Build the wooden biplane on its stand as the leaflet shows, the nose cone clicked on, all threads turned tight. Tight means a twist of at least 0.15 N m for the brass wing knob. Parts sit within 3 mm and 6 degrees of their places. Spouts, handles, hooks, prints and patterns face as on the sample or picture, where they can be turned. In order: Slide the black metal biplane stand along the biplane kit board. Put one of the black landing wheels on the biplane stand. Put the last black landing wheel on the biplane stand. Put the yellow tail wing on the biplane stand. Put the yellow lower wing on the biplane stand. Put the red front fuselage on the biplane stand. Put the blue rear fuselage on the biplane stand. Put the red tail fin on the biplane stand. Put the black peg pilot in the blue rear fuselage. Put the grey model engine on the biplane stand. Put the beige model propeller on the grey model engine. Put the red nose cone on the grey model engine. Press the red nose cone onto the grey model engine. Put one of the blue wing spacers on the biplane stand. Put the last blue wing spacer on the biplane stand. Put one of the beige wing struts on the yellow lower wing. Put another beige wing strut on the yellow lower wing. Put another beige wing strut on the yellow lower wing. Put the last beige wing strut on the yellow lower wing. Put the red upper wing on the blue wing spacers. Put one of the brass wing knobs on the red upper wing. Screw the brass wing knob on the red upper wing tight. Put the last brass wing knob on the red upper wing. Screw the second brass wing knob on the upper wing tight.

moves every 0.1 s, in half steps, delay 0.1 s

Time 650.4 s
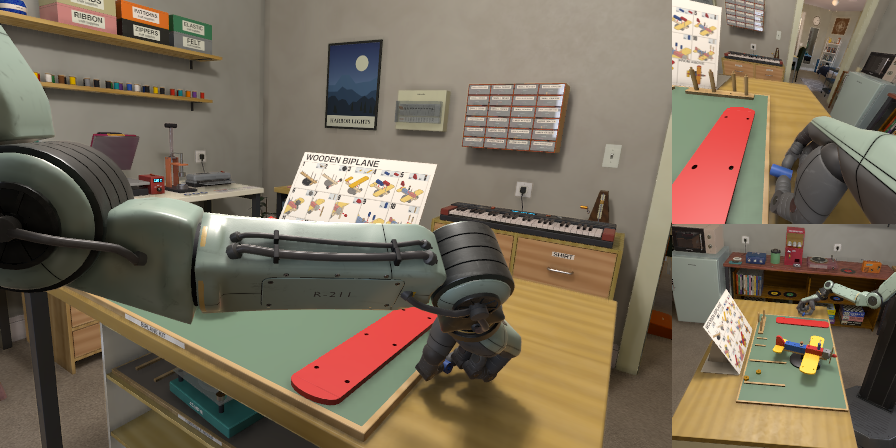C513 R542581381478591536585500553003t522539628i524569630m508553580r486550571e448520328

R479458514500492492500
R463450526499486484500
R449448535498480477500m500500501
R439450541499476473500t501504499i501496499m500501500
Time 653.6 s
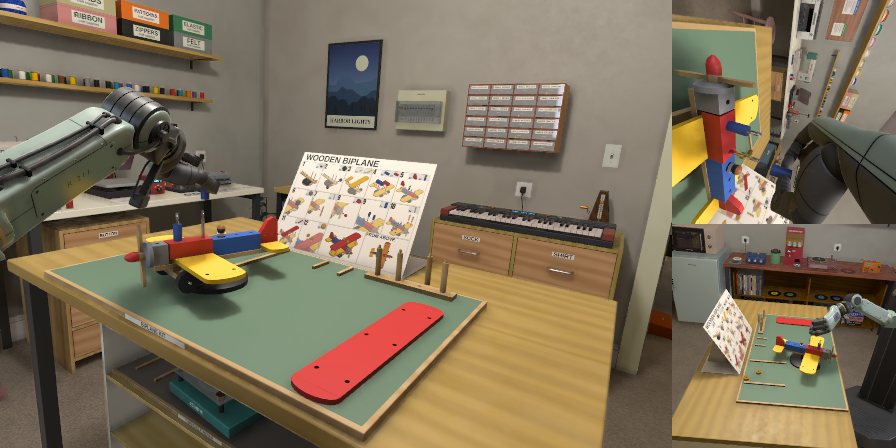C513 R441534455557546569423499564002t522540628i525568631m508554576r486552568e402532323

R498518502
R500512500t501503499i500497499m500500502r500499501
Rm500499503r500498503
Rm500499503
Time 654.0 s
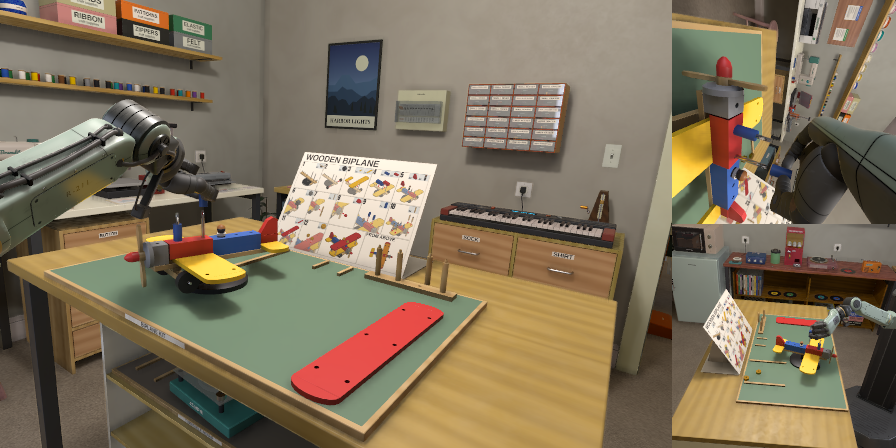C513 R440537455556545570422499563003t522539629i524569631m508553578r486551569e401532323

R500500500m500500503r500499502
hold
hold
R500502498
R498506498502500502500
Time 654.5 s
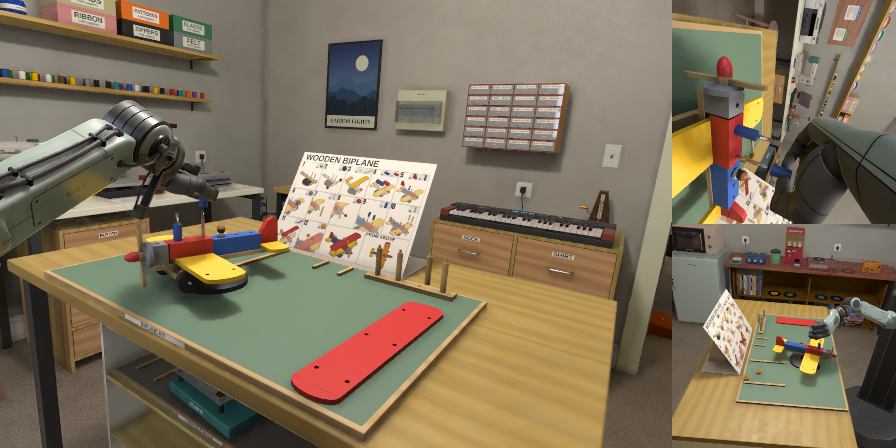C513 R440537455556545570422499563003t522539629i524569631m508553580r486550571e401532323

R498508498
R500506498
R500506498
R500508500
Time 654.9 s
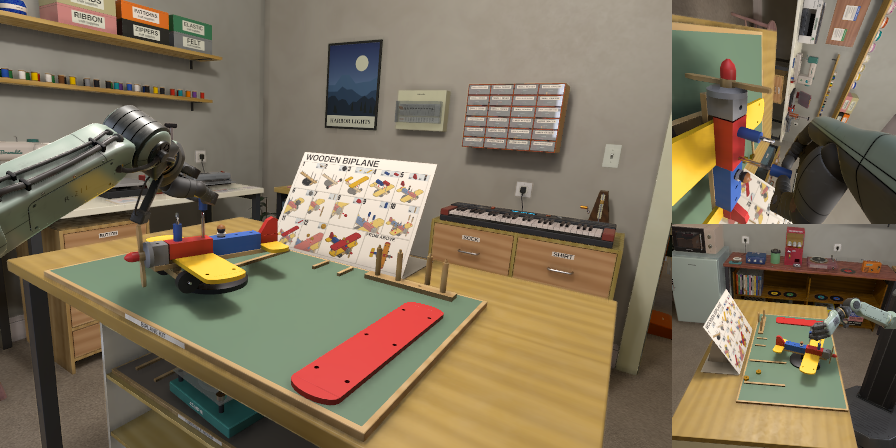C513 R440539455555545570422498563003t522539629i524569631m508553580r486550571e401532321

R500510502
R498510502498500498500
R498508500
R498506502496500497500
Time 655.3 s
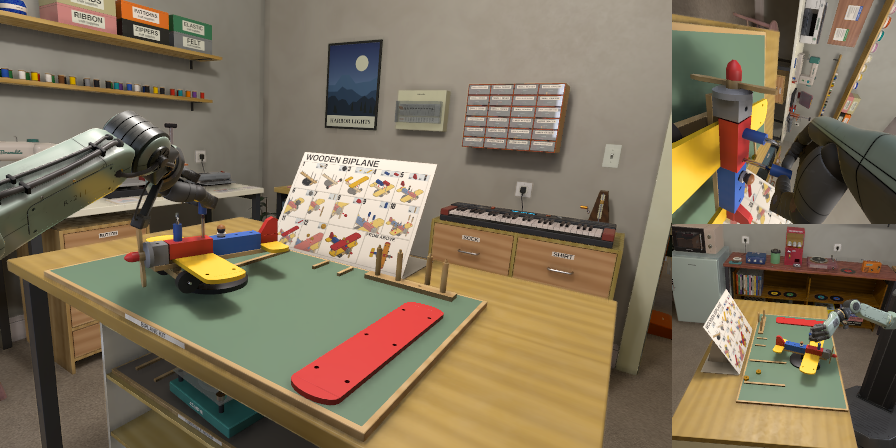C513 R440541455556545570422499563003t522539629i524569631m508553580r486550571e401532321

R498508502496500497500
R498508502498500498500
R500510502498500498500
R500512502r500500501
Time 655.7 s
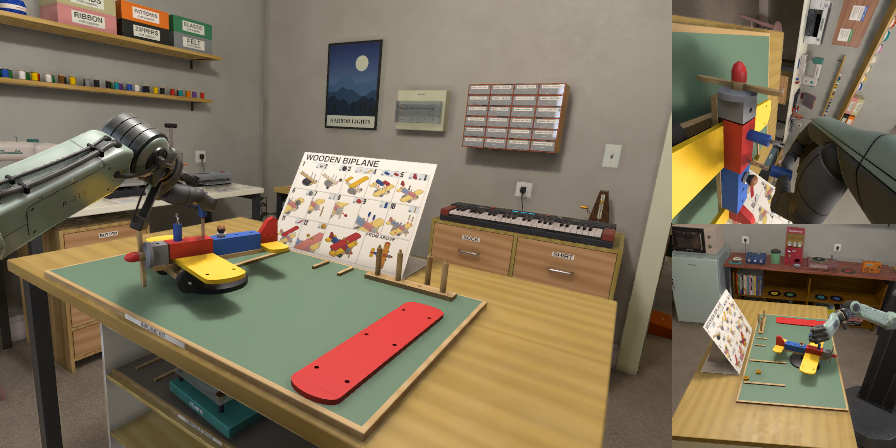C513 R440543455557545569422502563003t522539628i524568631m508553580r486550571e401532321

R500512500502500500500t502505498i501496498
R500510500502500502500m500500498r500501499
R502510500501500504500t502506498i501495498m500500497r500501497
R502508500503500505500i501495497m500500497
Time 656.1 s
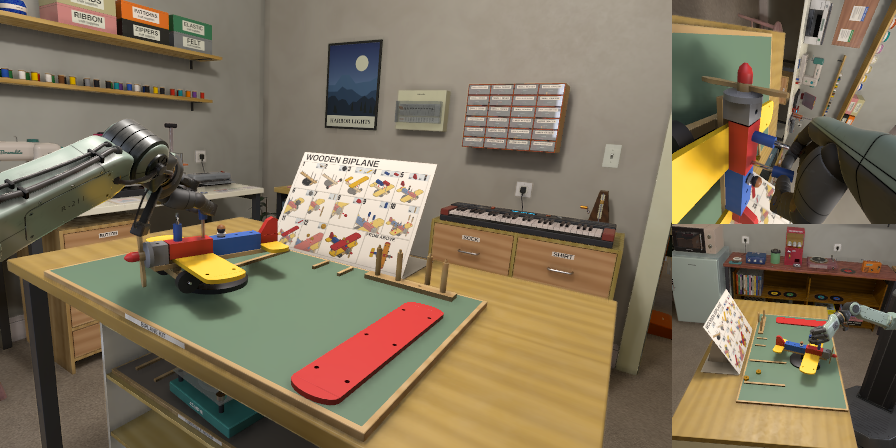C513 R440545455556546569422500563003t523539628i525568631m508553579r486551570e400532321

R502506498504500503500t501507498i501494497r500501498
Rt501505498i501496498m500501498
Rt500503499i500497499m500500501
Rr500499502
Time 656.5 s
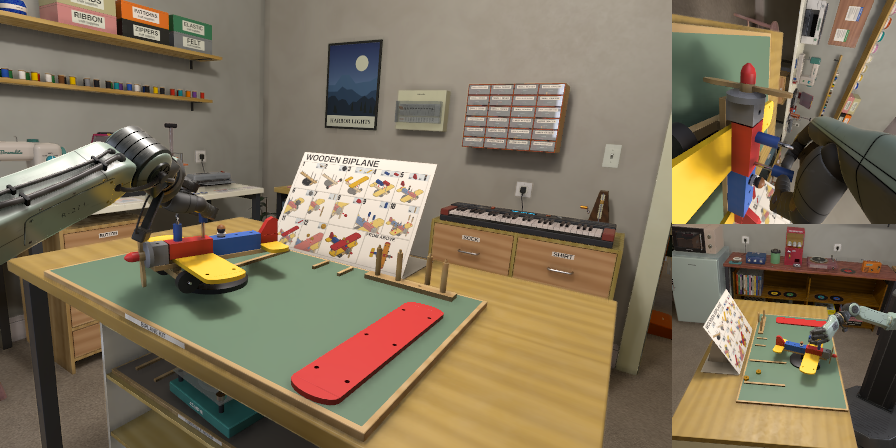C513 R440545455555545570422498563003t523539628i525568631m508554577r486552568e400532320

Rm500499503
Rr500499503
hold
R500502500
R500506500
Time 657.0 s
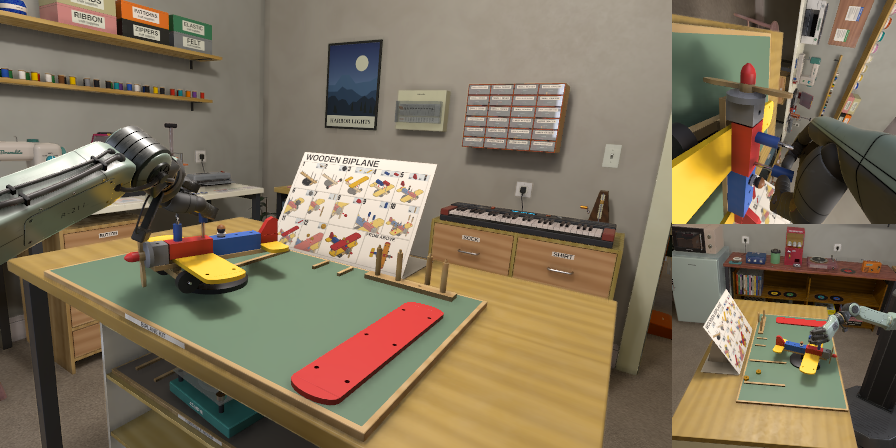C513 R440545455555545570422498563003t523539629i524568631m508553579r486550571e400532320

R500510500502500500500
R500512500
R500512500
R500512500
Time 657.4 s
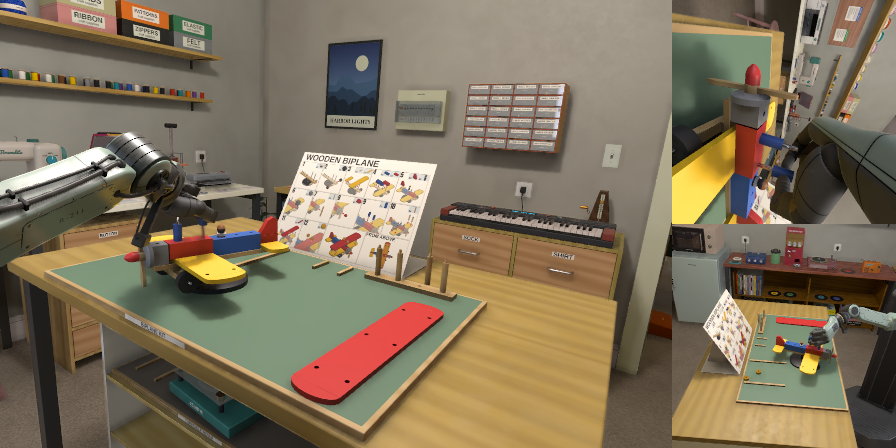C513 R440548455555545570422498563003t522539629i524568631m508553579r486550571e400532319

R500512500502500500500
R500510500
R502510500
R502510500
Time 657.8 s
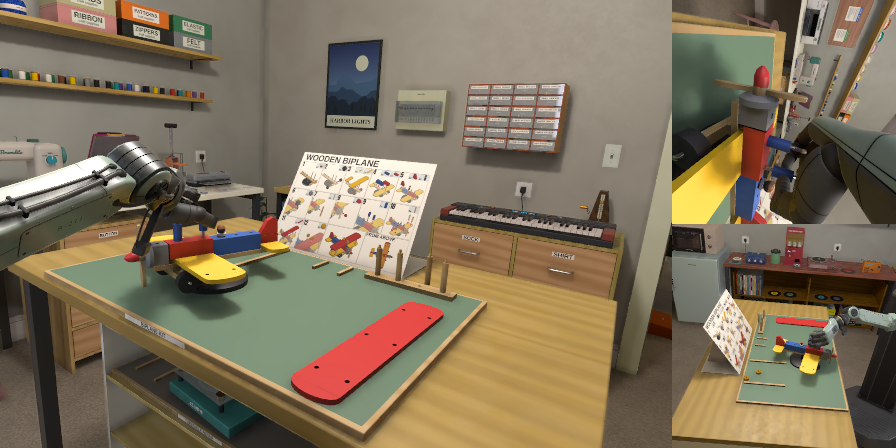C513 R440550455555544571422497563003t522539629i524568631m508553579r486550571e400532319

R500510500502500500500
R500512500
R502510500
R500504500
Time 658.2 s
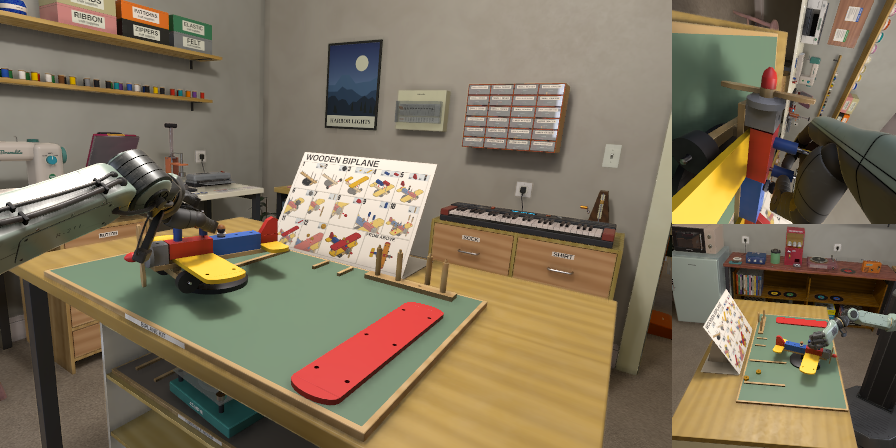C513 R440553455555544571422496563003t522539629i524569631m508553579r486550571e399532318

hold
hold
Rt501503499i501497498m500500501
Rt500501500i500499500
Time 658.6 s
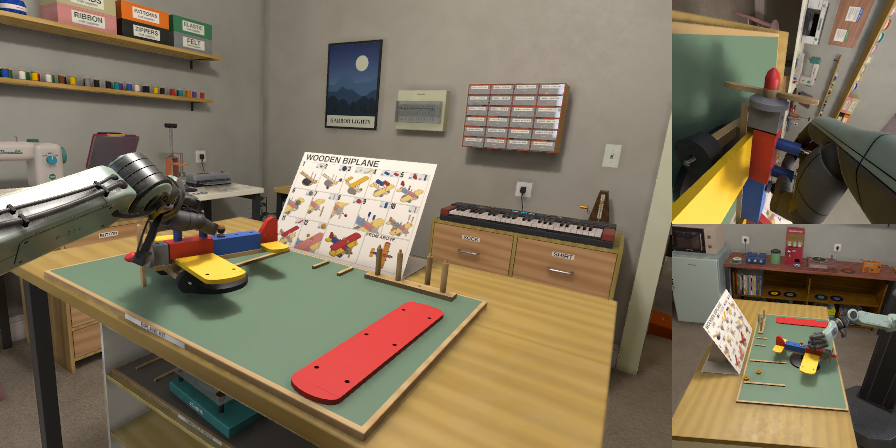C513 R440553455555544571422496563003t522539629i524569631m508553579r486550571e399532318

Rt500499500i500501500m500500499
Rm500500499
Rt500499500i500501500
Rt500499500i500501500
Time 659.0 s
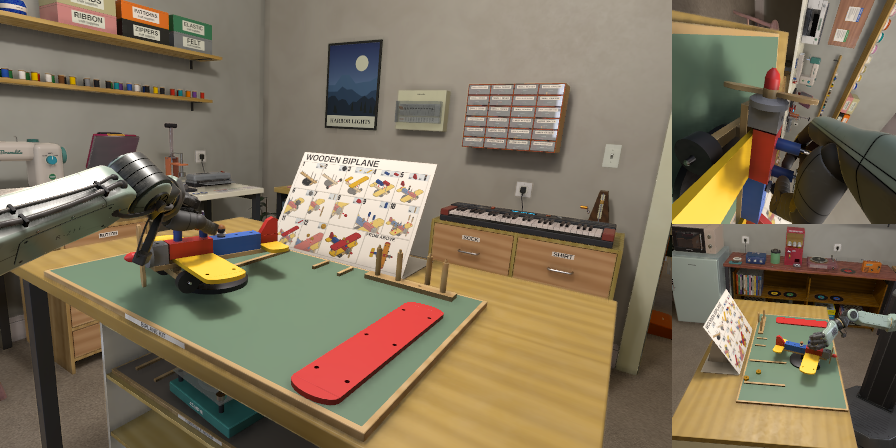C513 R440553455555544571422496563005t522538629i524570632m508553579r486550571e399532318

Rt500497500i499503500
Rt500493500i499508499m500500503r500499502
Ri499508499m500499507r500498505
Rt500498500m500500507r500499506
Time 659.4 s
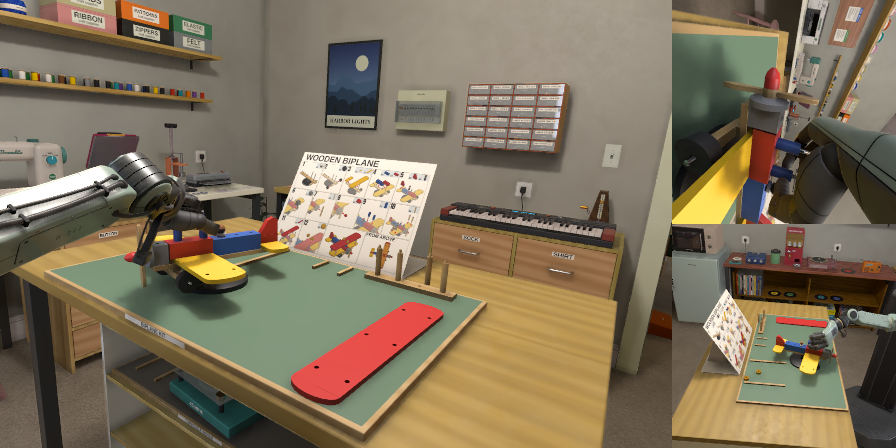C513 R440553455555544571422496563013t522533629i523576631m508553581r486550573e399532318

Rt500502500m500500506r500499505
hold
Rm500500502r500500502
Rm500500501
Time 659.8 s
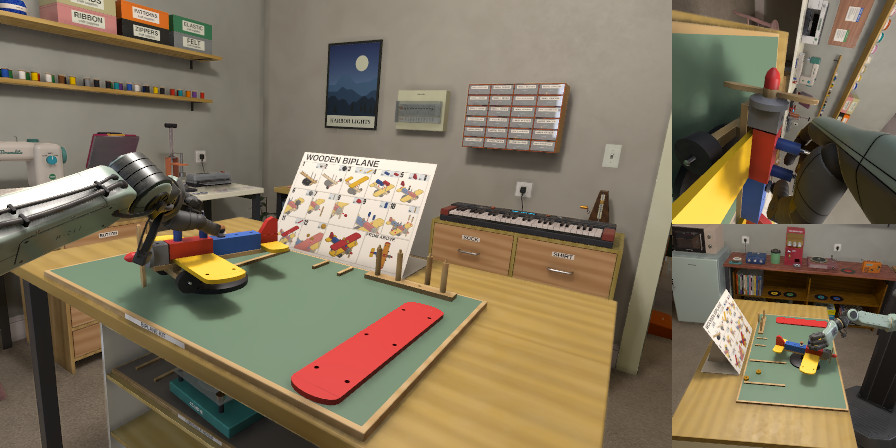C513 R440553455555544571422496563013t522533629i523579631m508552589r486549580e399532318

Rm500500501
R498498498
R497498495
R497498495
R497498495
hold
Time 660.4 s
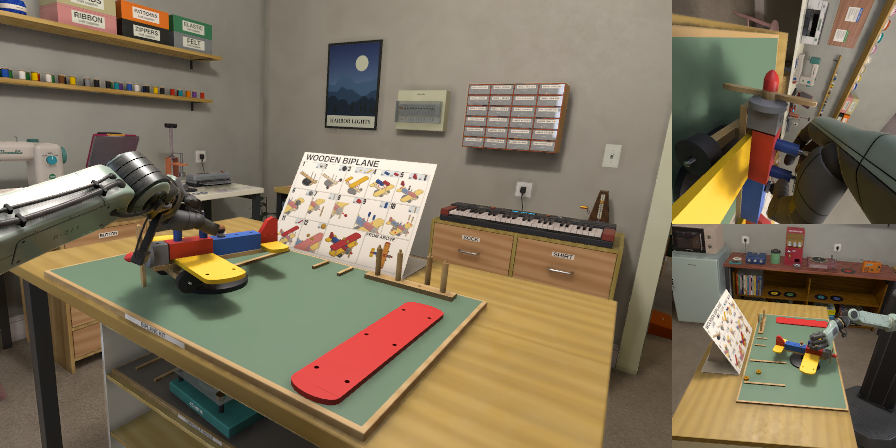C513 R440552454555544571422496563013t522533629i523579631m508552589r486549580e399532317

hold
hold
R500484500
R500466500
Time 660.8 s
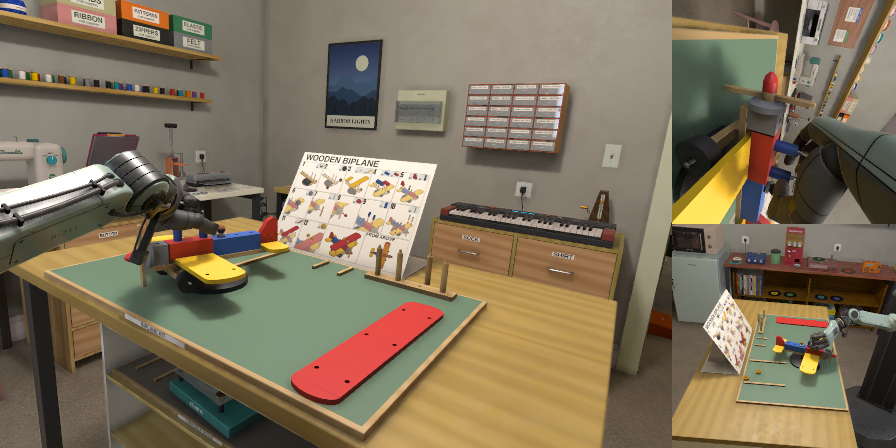C513 R440551454555544571422496563013t522533629i523579631m508552589r486549580e399532317

R500446500
R500434500
R500442500
R500460500
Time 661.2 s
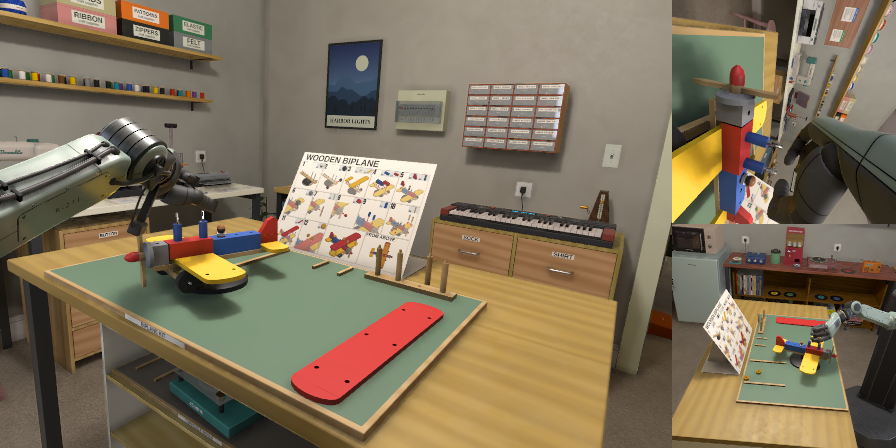C513 R439538453555544571422496563013t522533629i523579631m508552589r486549580e400532319

R500480502
hold
R500500500
hold
hold
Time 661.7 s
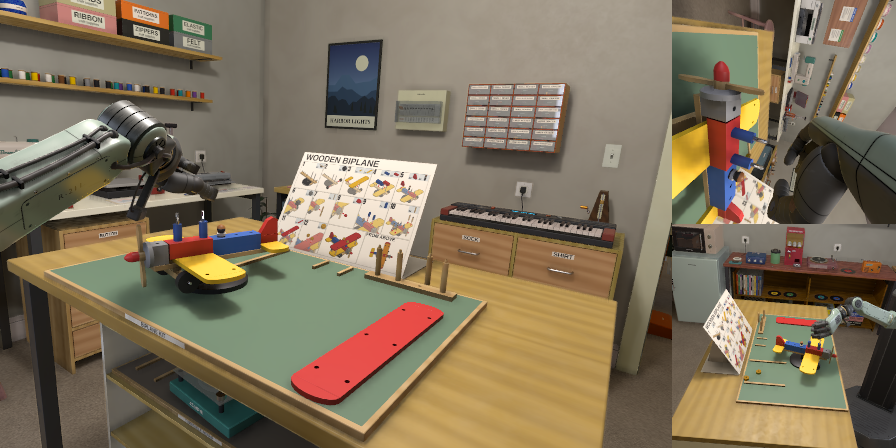C513 R439536454555544571422496563013t522533629i523579631m508552589r486549580e400532320

Rt500497505i499505507
Rt500485515i497519516
Rt500471519i497535517
Rt498463513i498533510
Rt499472504i500524501
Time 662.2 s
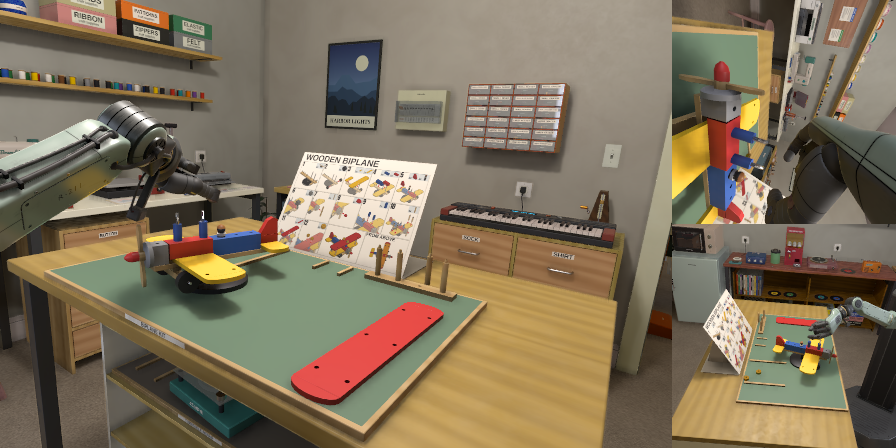C513 R439536454555544571422496563040t522517644i520602648m508552589r486549580e400532320

Rt498485499
Rt498493498
hold
hold
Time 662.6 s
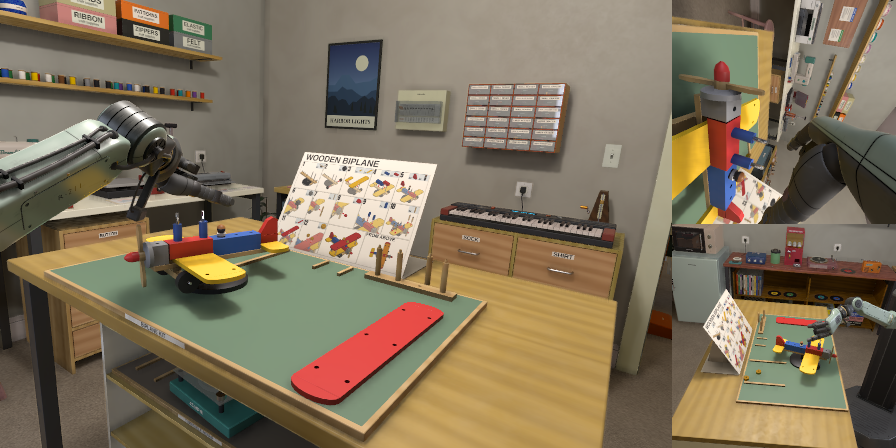C513 R439536454555544571422496563081t520488648i520624649m508552589r486549580e400532320

B507500500
B520500500
B533500500
B542500500
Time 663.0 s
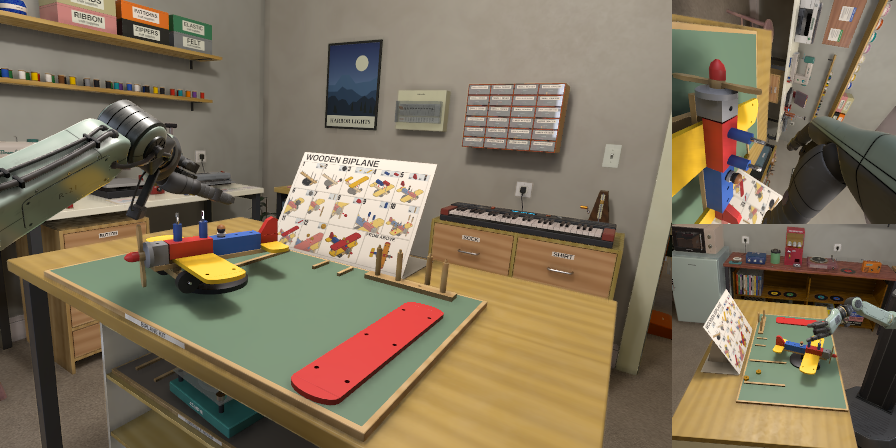C513 R438535456555543571422496563082t519487647i520624649m508552589r486549580e399532324

B548500500
B551500499
B548500499
B542500500
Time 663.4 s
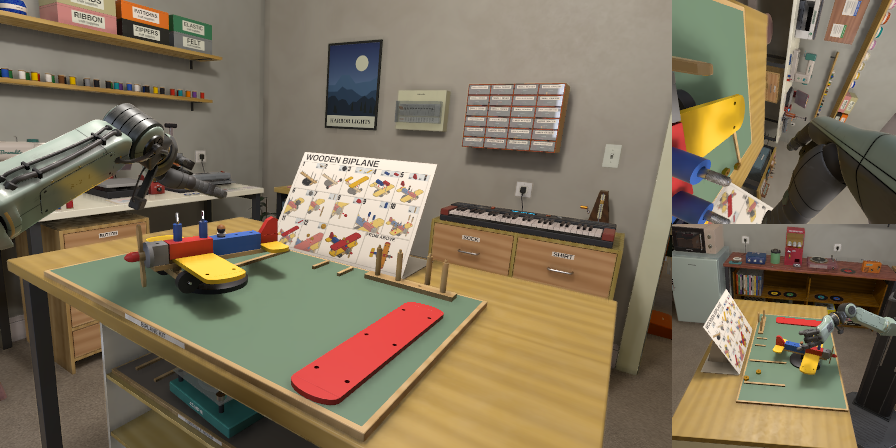C513 R429536479555544571422496563082t519487647i520624649m508552589r486549580e388532347

B532500500
B519500500
hold
hold
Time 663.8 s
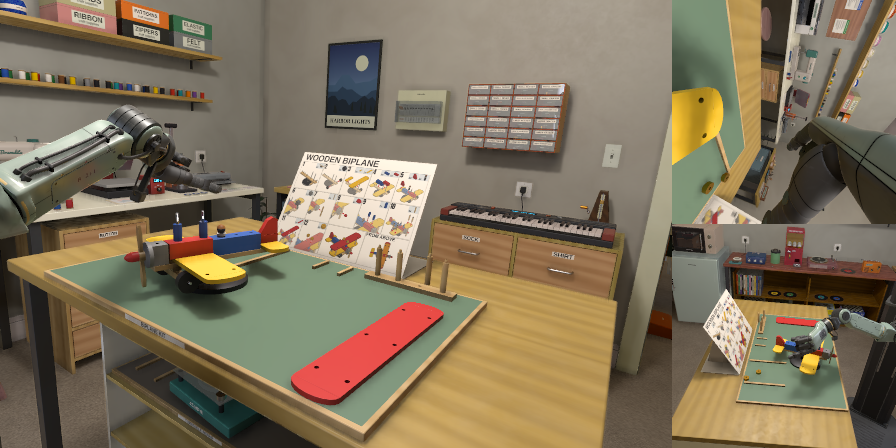C513 R424537490555544571422497563082t519487647i520624649m508552589r486549580e385532356

hold
hold
hold
hold
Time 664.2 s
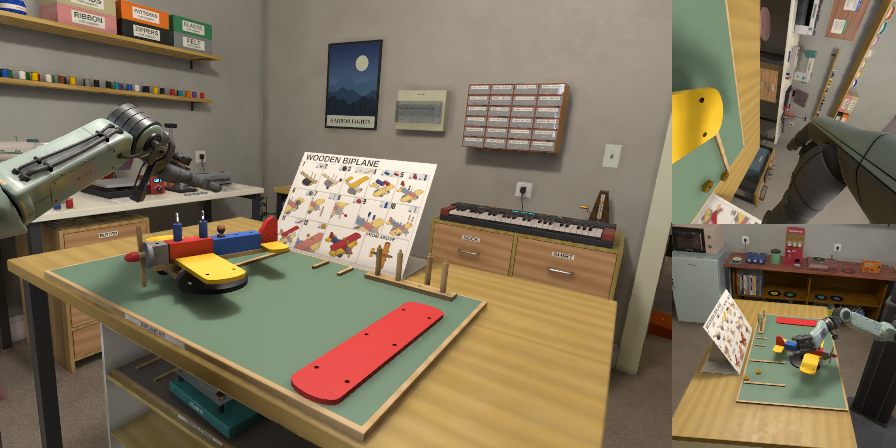C513 R424536489555544571422496563082t519487647i520624649m508552589r486549580e385532356

hold
hold
hold
hold
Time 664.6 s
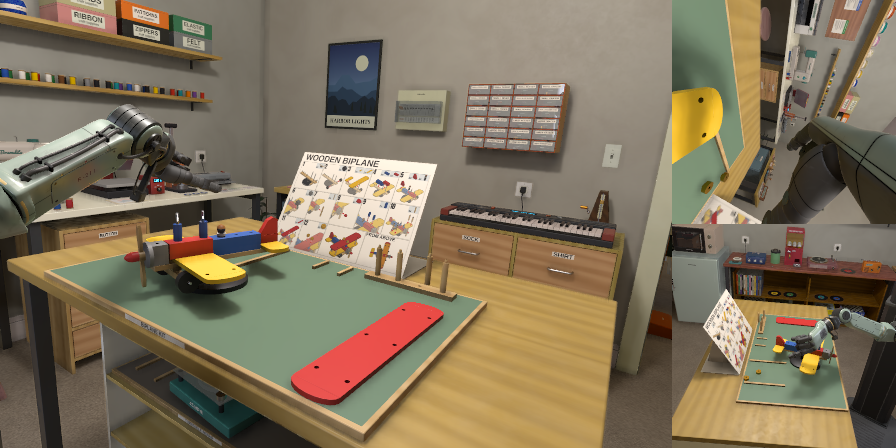C513 R424536489555544571422496563082t519487647i520624649m508552589r486549580e385532356

hold
hold
R504486499t500505501i500499500
R513474498499502504500t500509501i499495501
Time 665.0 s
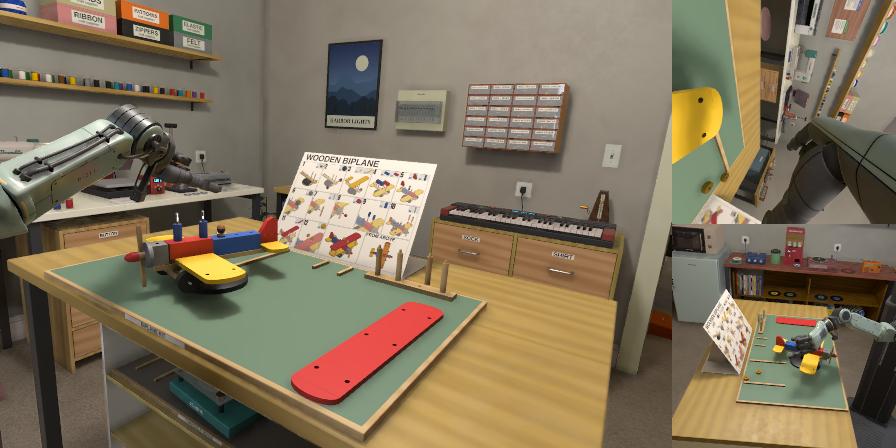C513 R424536489555544571422496563082t519487647i520624649m508552589r486549580e385532356

R535472496494508509500t500511501i499493501
R558474493492512513500t500511500i500494499
R577480490489514516500t500510500i500495499
R590488488488518518500t500510500
